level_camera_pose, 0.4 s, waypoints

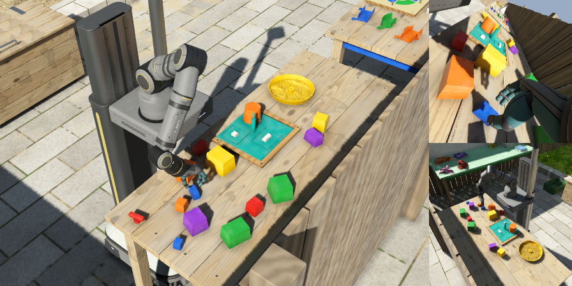R -93 1279 1135, 0 100 0, 92 0 39, 31, tips 12 18 104, 18 61 105, 3 61 105. Base. Camera 1335, -1 69 72, 100 2 0
R477820534500600500592500539031t500500500i500500500m500500500 B500500500

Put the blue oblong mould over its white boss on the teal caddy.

R477825534500600500592500539028t500502501i500498501m500497500
